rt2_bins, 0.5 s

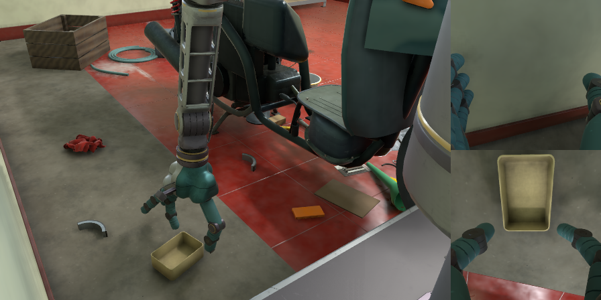R 152 -672 73, 8 4 -100, 27 -96 -2, 114, tips 0 -72 232, 37 164 206, 0 70 234, -37 161 210. L 459 182 384, 95 -26 -19, -26 -97 3, 202, tips 0 120 232, 37 -117 234, 0 -117 234, -37 -117 234. Camera 540 91 853, -47 -72 -51, -84 55 0

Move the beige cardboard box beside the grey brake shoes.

0 128 128 109 128 128 128 110 128 128 128 128 128 128 128 128 128 128 128 128 128 128 128 128 128 128 0 128 128 128 128 128 128 128 128 128 128 128 128
